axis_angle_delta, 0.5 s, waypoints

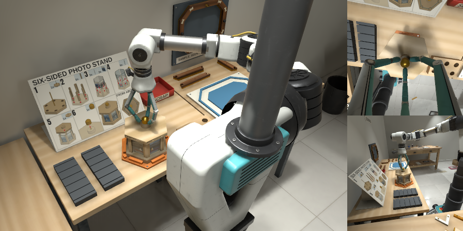R 538 -170 161, 0 0 -100, -40 -92 0, 33, tips 0 -23 199, 19 12 200, -20 12 200. Camera -220 324 937, 59 -49 -64, -62 -78 3

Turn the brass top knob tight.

position: 0.0 0.0 0.1; rotation: 0.00 0.00 1.00 78.4; thumb: 0.0 0.0 0.0; index: 0.0 0.0 0.0; middle: 0.1 -0.1 0.0
